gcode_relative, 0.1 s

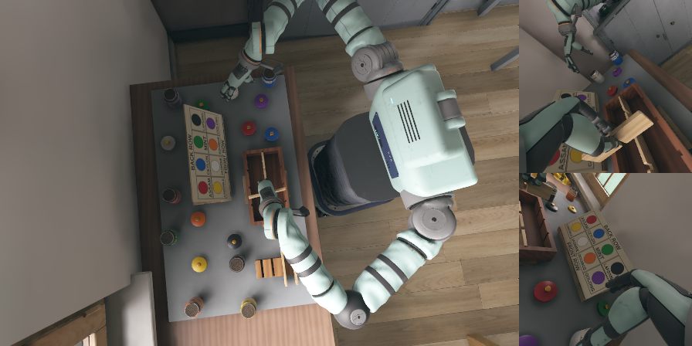R 496 -302 167, 0 0 -100, 94 34 0, 81, tips 13 -10 103, 18 89 104, 3 90 105. L 499 28 150, 0 1 -100, -13 99 1, 2, tips 12 -30 105, 18 -42 105, 3 -46 105. Base. Camera 541 98 1105, -4 -14 -99, -96 27 0

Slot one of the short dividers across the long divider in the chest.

T1 G91 G1 X0.0 Y-0.5 Z-0.1
T2 G91 G1 X-5.0 Y-21.3 Z-3.7 A-0.2 B0.2 C-4.4 S0.0
